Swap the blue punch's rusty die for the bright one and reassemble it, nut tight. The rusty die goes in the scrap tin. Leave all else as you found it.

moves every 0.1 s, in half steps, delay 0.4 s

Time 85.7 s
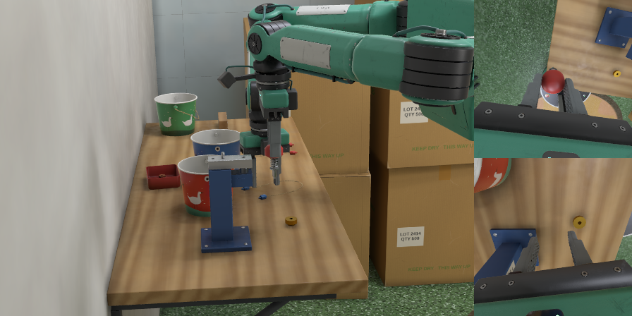C517 R517657679500600500597500525046e519571767 L514608604500600500495500600034e574553532

hold
R504500502
hold
hold
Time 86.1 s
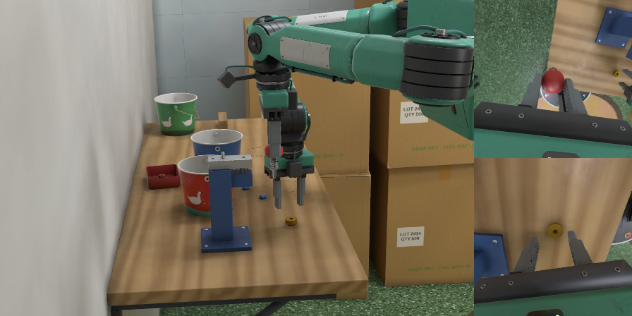C517 R528667679500600500595500530046e519577765 L514608604500600500495500600034e574553533

hold
R500516500
R498534498
R498542498
R500538500
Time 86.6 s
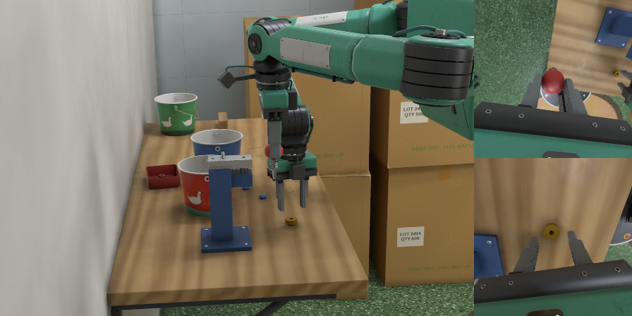C517 R529668679500600500595500531046e519578764 L514608604500600500495500600034e574553533

R502526502
R502512500
R502502500
hold
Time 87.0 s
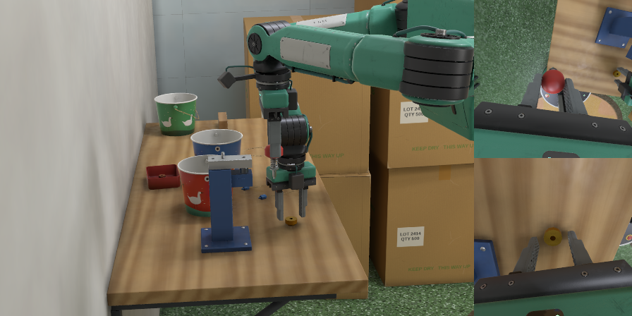C517 R528675678500600500595500530046e519581763 L514608604500600500495500600034e574553533

R502498500500500500460
R502498500500500500460
R502498500500500500468
hold
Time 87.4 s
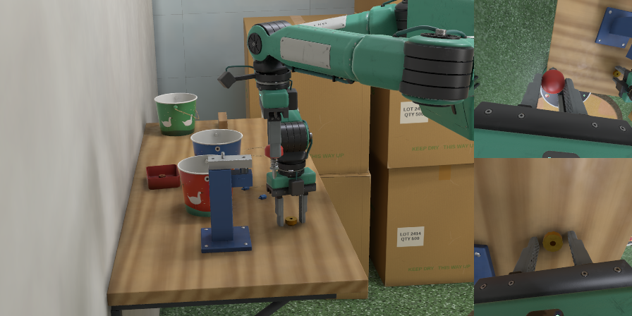C517 R529678678500600500595500531046e519584762 L514608604500600500495500600034e574553533

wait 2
R502490500
R502482500
R500470500
R502460500500496500500
R502440500500482500500e494456505
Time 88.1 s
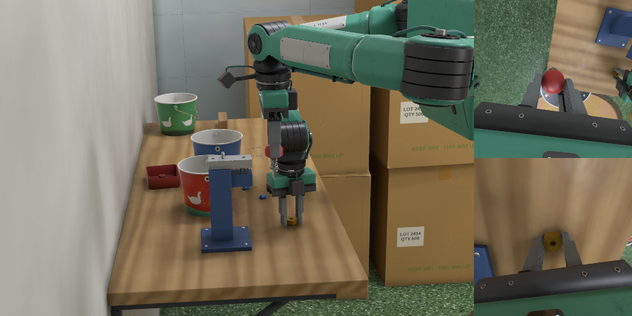C517 R529678678500600500595500531028e519583762 L514608604500600500495500600034e574553532

R500420498500464500500
R496402496500440500500
R491394495500424500500
R483394490500416500500
